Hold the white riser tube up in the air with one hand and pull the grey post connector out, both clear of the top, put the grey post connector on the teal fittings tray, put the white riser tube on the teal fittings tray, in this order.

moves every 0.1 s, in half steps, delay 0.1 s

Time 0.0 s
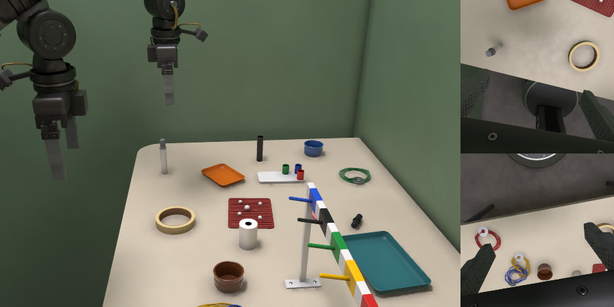C525 R429586425500600500487500599110e416476375 L462586515500600500513500401110e409502546

hold
R500504500 L500504500
R500516500e500516500 L500516500e500516500
R500532500e500534500 L500532500e500534500
R500548500e500548500 L500548500e500548500
R500558500e505552502 L500558500e503554501
R500558500e506552504 L500558500e503554501
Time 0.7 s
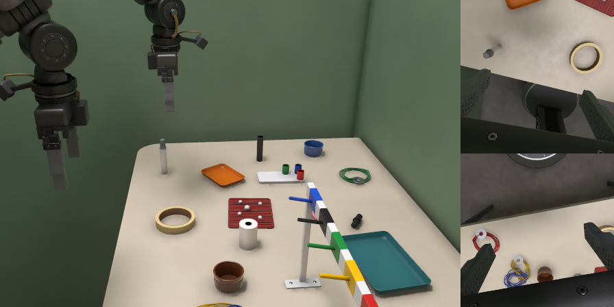C525 R429593425500600500487500599110e416484375 L462593515500600500513500401110e410511546

R500548500e503548501 L500548500e501548502
R500544500e500544500 L500544500e500544500
R499544498e500546500 L500544500e500544500
R500544500e500544500 L500544500e500544500
R500542500e497542499 L500542500e500542500
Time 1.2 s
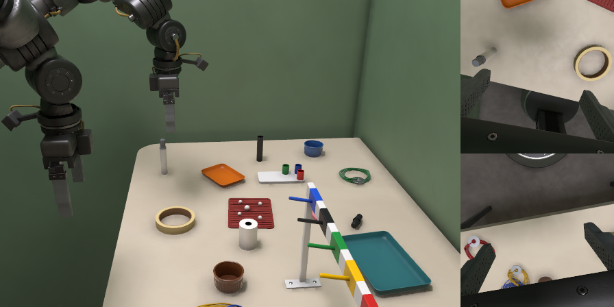C525 R429605425500600500487500599110e417496375 L462605515500600500513500401110e410522546

R500540500e497542499 L500540500e497542499
R500530500e491538495 L500530500e497536497
R500516500e491522495 L500516500
Re495508498
hold
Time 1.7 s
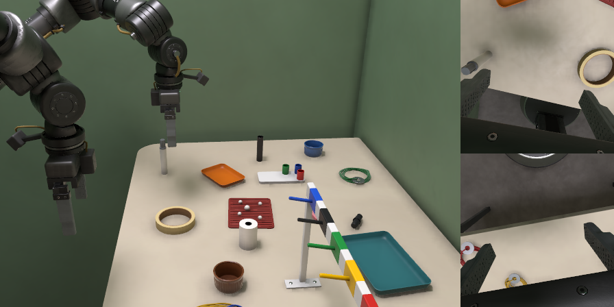C525 R430612425500600500487500599110e415503375 L462612516500600500513500401110e409529546

hold
hold
R503506516503504503460 L500498500499502498500
R504512535505508507500 L501494502497506497500
R509518561508514509500 L504490505496512495500
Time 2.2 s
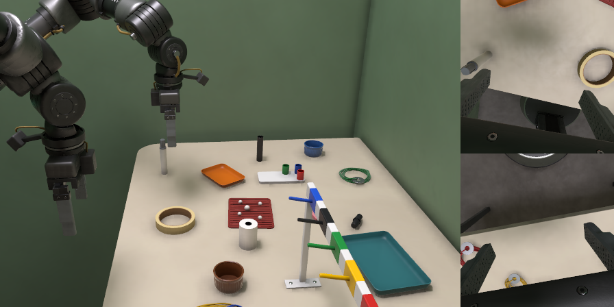C525 R430613425499600501488499599108e416503375 L462612515500600500512500401110e409529546

R513524581513518514500 L508490508493516494500
R514524594516524517500 L508486508492520492500
R515524598519528520500e552554530 L509484507490522491500
R515520596519530520500 L509482505490524491500
R515516591519530520500 L507484506490522491500
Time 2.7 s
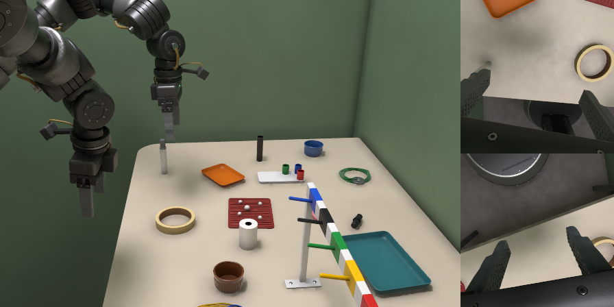C525 R433618447487598514508487599070e429516384 L464609517506600492496492400110e405529552

R514512585519530520500 L507486506490522491500
R515510583522530521500 L507486506490524491500
R515508576522530521500 L507486506492524491500
R514506574522528521500 L506486504492524491500
R514504570521528519500 L506486504490522491500
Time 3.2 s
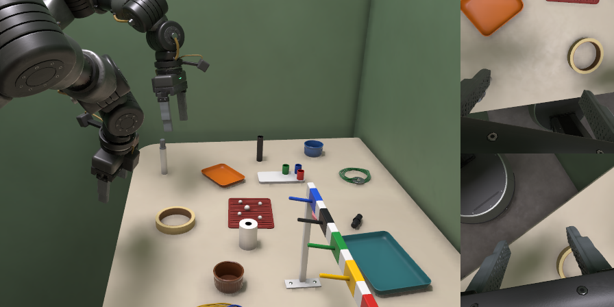C525 R437621468476591535536475590070e440531386 L466605518511598483475486404110e401530557

R514502568519530520500 L506486504490522491500
R513502566519530520500 L504486505490522491500
R515502565520530522500 L504486505490524491500
R513500562522530521500 L506484504490524491500e486500513
R514500559521530519500 L506486504492524491500e487498510
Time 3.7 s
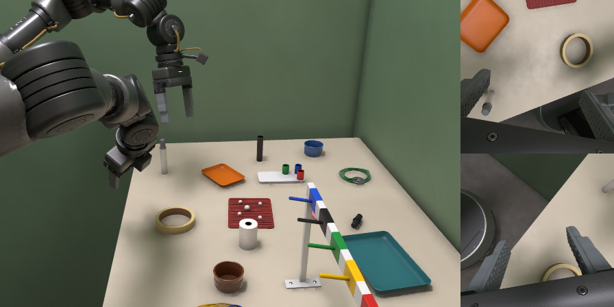C525 R440622483472580554559470575070e445543386 L467602519513595473457481412110e398531561

R513500557521528519500 L505486502492522491500
R515500557519528520500 L503486503490522491500
R515500555520530522500 L504486505490524491500
R515500555520530522500 L505486507490524491500
R514502553520530522500 L506486504490524491500
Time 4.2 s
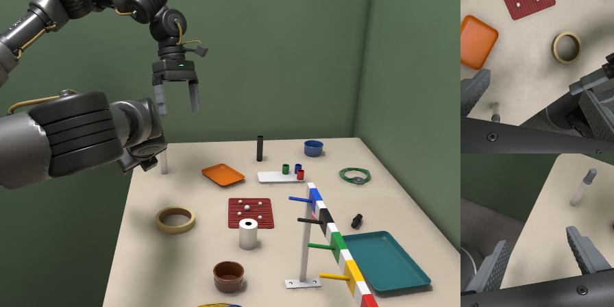C525 R444622499476562574582473550070e451561386 L468598521514591461437478426110e395532563

R513502551519530520500e507554510 L506484504490524491500e501514508
R513504551519530520500 L504484505489524489500
R513504551519530520500 L503484507489524489500
R515506550521528519500 L503484507490524491500
R514510548521528519500 L504484505490524491500
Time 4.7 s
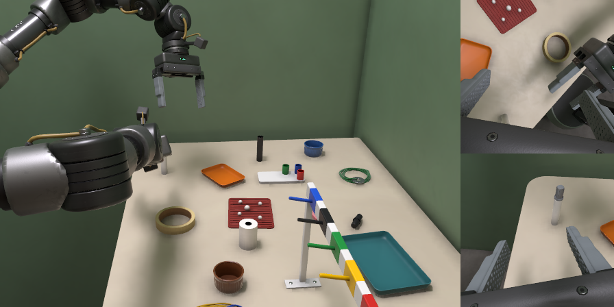C525 R447622510486547587595482526070e452572389 L470594522512586451423477441110e395534565

R513514547520530522500 L505482502490524491500
R511516547520530522500 L505482507490524491500
R510520544517526519500 L506482508492522491500
R508522540514520513500 L505484507492520491500
R506522530508512508500 L503486503493516494500
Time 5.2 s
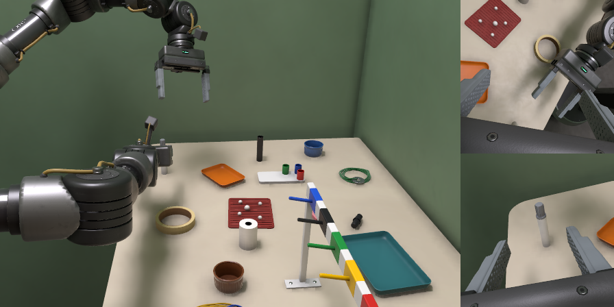C525 R450626522501531595600497500070e450589395 L471590523508581442411480460110e397533563

R501518523503506503500 L502488504494514496500
R501510513
R500506504
L500500500
hold
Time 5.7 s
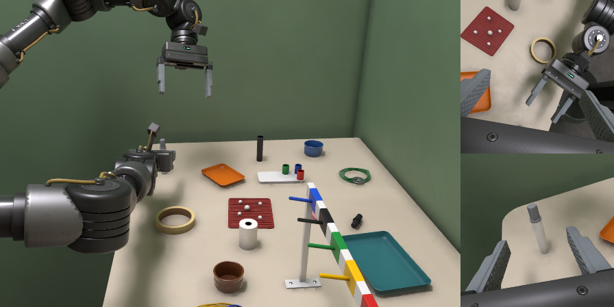C525 R451630527505528596600500495070e448595399 L471588524505578438407481469110e398533562

hold
R502506514500500500476
R503514532
R500526552
R502532562
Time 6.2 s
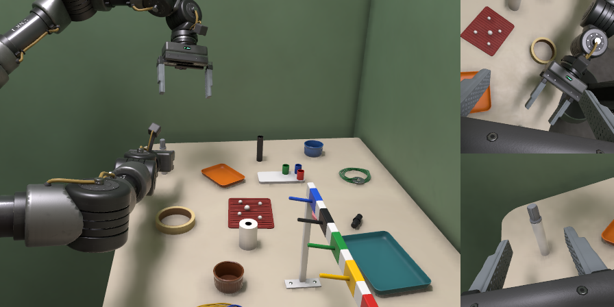C525 R452631531505528596600500495050e446597405 L471588524505578438407481469110e398532561

R501532565502500499500
R502524556
R501516543
R502510530
R502506514
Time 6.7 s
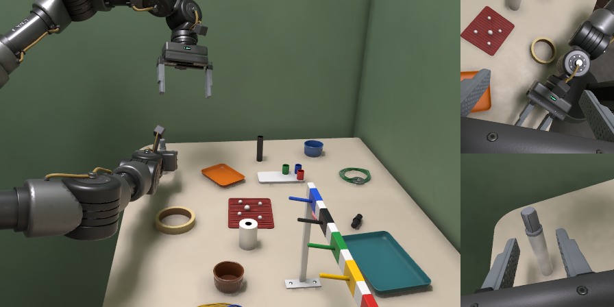C525 R452637544505527596600500495046e439602417 L471588524505578438407481469110e398532562

R501502506
hold
R500500500500500500460
R499500498500500500460
R499500498500500500460
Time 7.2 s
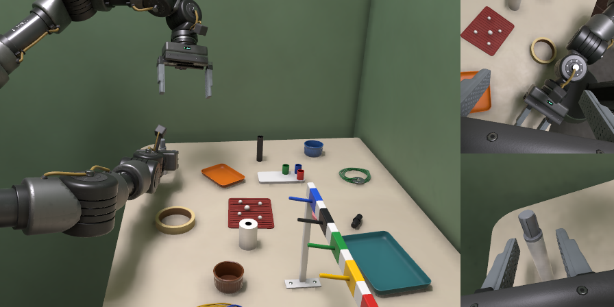C525 R452638546505527596600500495046e437602419 L471588524505578438407481469110e398532562

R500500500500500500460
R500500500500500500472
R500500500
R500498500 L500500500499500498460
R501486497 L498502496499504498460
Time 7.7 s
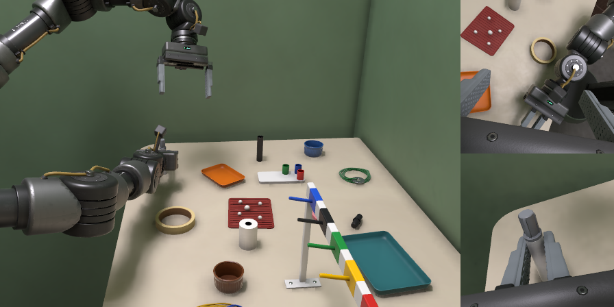C525 R452638546505527596600500495018e437602419 L471588524505578438407481469110e398533562

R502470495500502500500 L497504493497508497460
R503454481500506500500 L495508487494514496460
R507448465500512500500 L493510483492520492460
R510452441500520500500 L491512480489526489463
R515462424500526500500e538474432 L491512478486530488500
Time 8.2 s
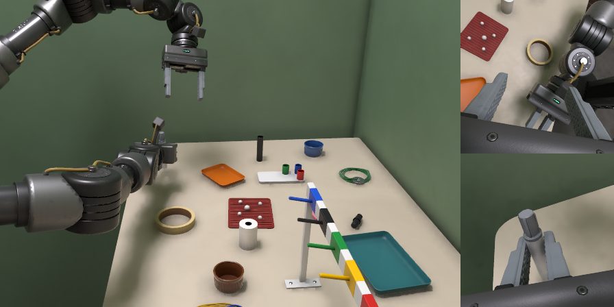C525 R453629541511527596599500489018e443596411 L470589522501576434403484480057e399535562

R519472412500532500500e535478424 L489512479486532487500
R526476407500532500500 L489512479486532487500
R529476405500534500500 L489514479486532487500
R535468409500532500500 L488516477486532488500
R538456425500530500500 L491516478489528489500
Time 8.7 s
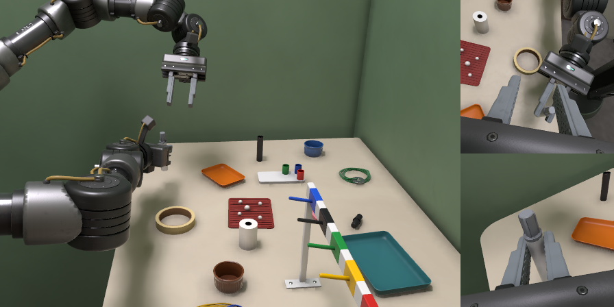C525 R458622519536527589593500463017e450592393 L468593516490567427401494509042e402538562

R538450447500524500500 L491514480492520491500
R529456470500516500500 L494512485495512493500
R521468487500510500500 L496508491
R509482496
hold
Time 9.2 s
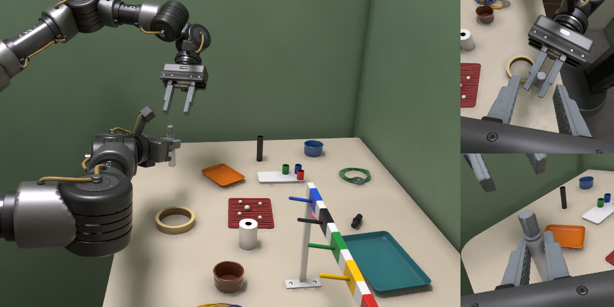C525 R465613509548527583586500450017e452587388 L466596513484565425402501521042e404540562

R502498499
hold
hold
L497508488
L492518477
L489528468501498502500
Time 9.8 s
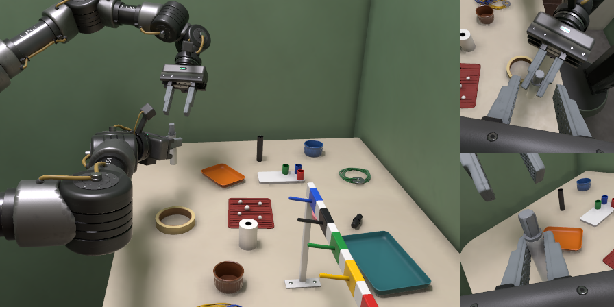C525 R466612509549527583586500449017e452586388 L466597511484565425402501521042e404541563

L488530466
L491526469
L494520476
hold
hold
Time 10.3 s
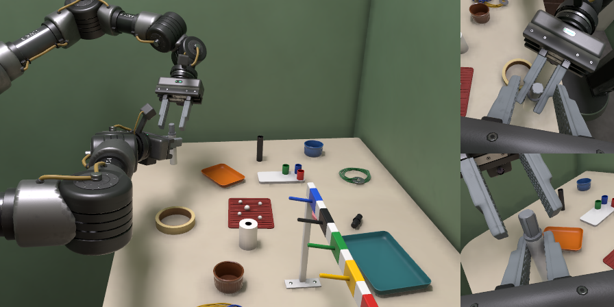C525 R466612509549527583586500449017e452586388 L464603504484565425402500520042e404545565

L500500500
L500500500500500500460
L500500500500500500460
L500500500500500500460
hold
L499500498500500500472
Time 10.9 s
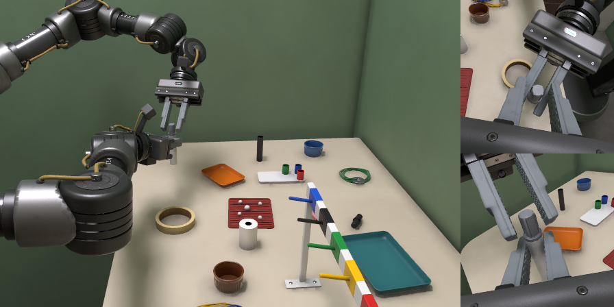C525 R466612509549527583586500449017e452586388 L464603504484565425402500520014e404546565

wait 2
L500500500
L500494500
L500482500
L499472498
L499464498
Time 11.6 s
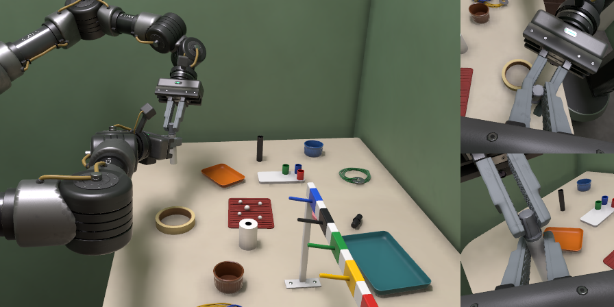C525 R466611509549526583586500449017e452586388 L464602504484565426402500520013e404545564

L499456498
L500452500
R501504502498500501500 L500468500
L500486500
hold
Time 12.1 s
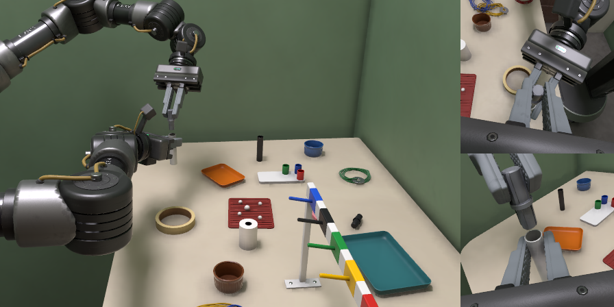C525 R466612509549527583586500449017e452586388 L464593504485565425402500520013e402541563

hold
hold
hold
B503500498
B514500494
B528500488
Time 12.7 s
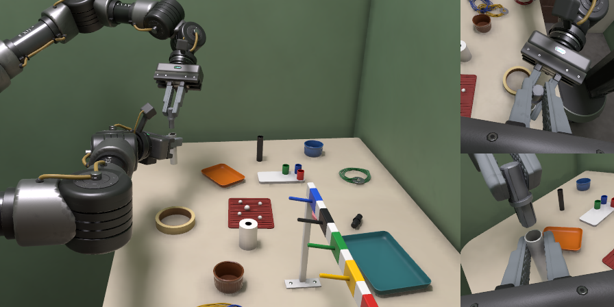C525 R467611509550527582586500449017e454586388 L465592503484565425402500521013e405541563

R506504499 B542499482
B553499476
R506502498 L506502498 B561498473
B563498473
B561499474
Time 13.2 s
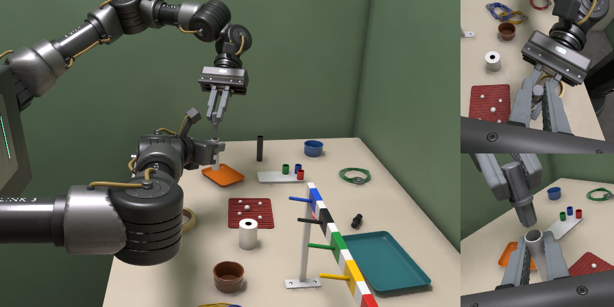C525 R501612499556527578581500441017e476586380 L498593494478565427404500529013e443541559

B554499478
B545499480
B533499484
L496498500 B517500494
R492496501
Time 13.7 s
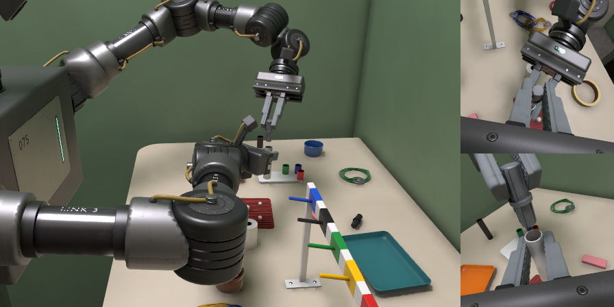C525 R525612491561528575578500437017e492586374 L522594486473565429406499535013e468541554

hold
hold
hold
hold
hold
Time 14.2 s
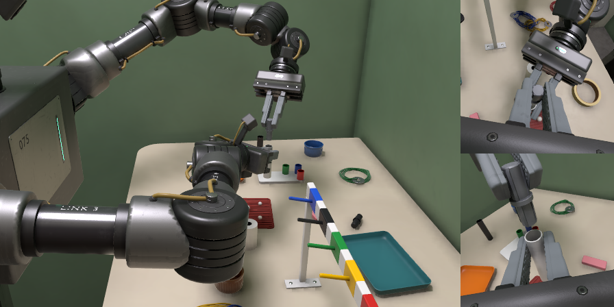C525 R525612491561527575578500437017e493586374 L522593486473565429406500535013e470541554

hold
hold
hold
hold
R501496493500502500500 L512496488500498500500
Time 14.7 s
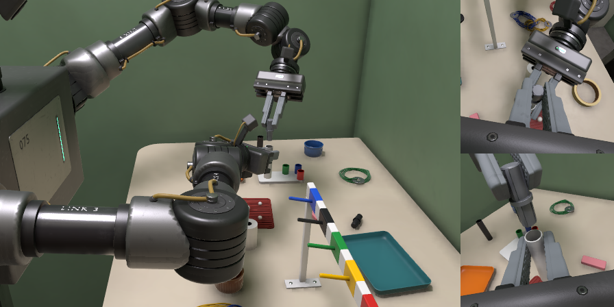C525 R524612491561527575578500437017e493586374 L521593486474565429406500535013e470541554

R502492484500504500500 L527494476500496500500
R504488472500506500500 L547494456500488500500
R506488463500508500500 L563500438500482500500
R506486458500510500500 L576510429500474500500
R505482456500512500500 L586518420499470498500
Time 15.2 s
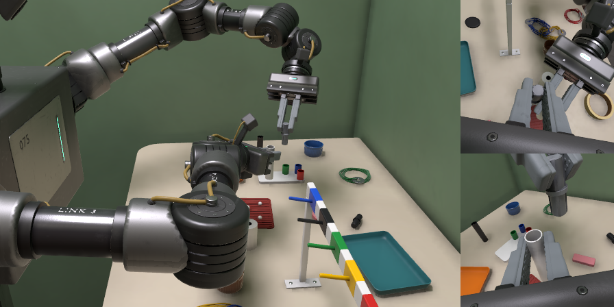C525 R525609484565527571574500433017e493585369 L533593475481565426403499524013e477544545

R505482456500512500500 L587528418499466498500
R505482456500512500500 L587536418499466498500
R506484458500514500500 L584544421499464498500
R506484458500514500500 L583550424499464498500
R504484459500514500500 L581558424499464498500
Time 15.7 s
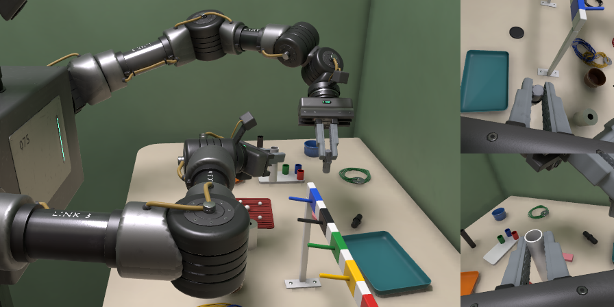C525 R526605475571527565567500426017e493583364 L552601457500565424400500499013e486552535

R506484458500514500500 L578560428499464498500
R506484458500514500500 L574566429499464498500
R507482456500514500500 L573570432499462498500
R506482454498514501500e498482494 L570576435499462498500
R507482449498514501500e499478494 L566580441499462498500
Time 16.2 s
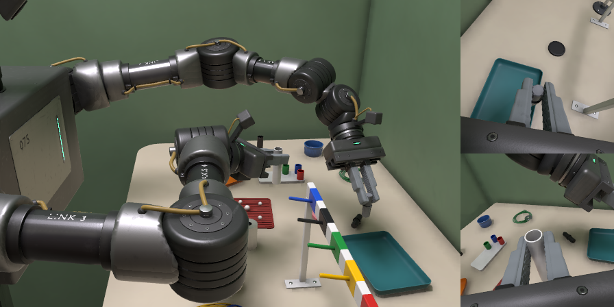C525 R528601463579527555557500418017e492580360 L572619438525565428406500467013e494568515

R507482449500514500500 L555580451499466498500
R508482451500514500500 L543574464499470498500
R505484461500510500500 L529560477
R504488472498508501500 L517542488502492499500
R503494486 L508520494
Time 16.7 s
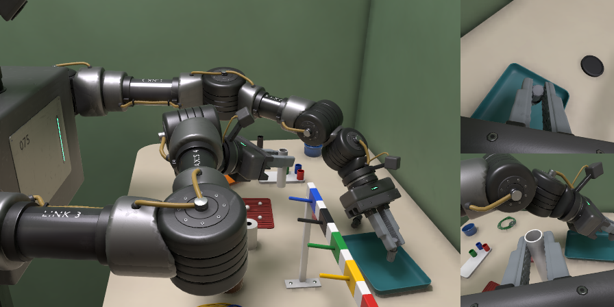C525 R529597453583527548550500413017e492577358 L581634430539564434414500450013e496579503

R500496496500502500500
L500500500
hold
hold
L499512503497500499500
L500524504
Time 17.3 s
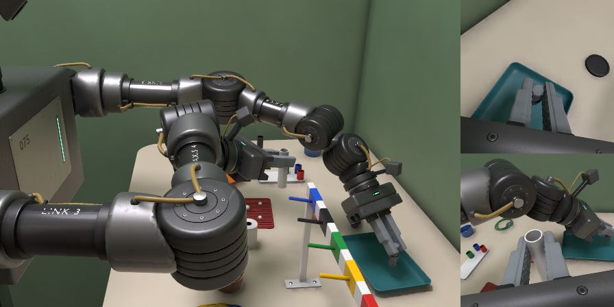C525 R529596451584527547549500413017e492575358 L582636429539565434414500449013e496581500

L500532504
L501524502
L499520498
L499514498500500500527
R500500500
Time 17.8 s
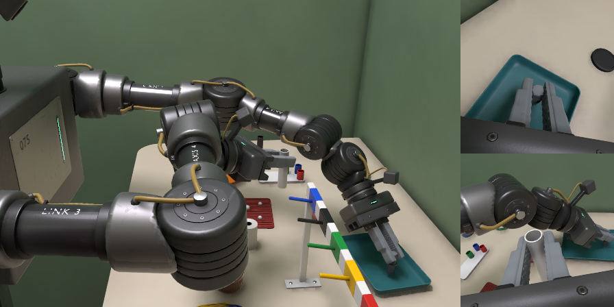C525 R529596451584527547549500413017e492575358 L582642430539564434414500449013e496586500

hold
hold
hold
hold
L499498503
R504502498500502500500 L496488510e500484522
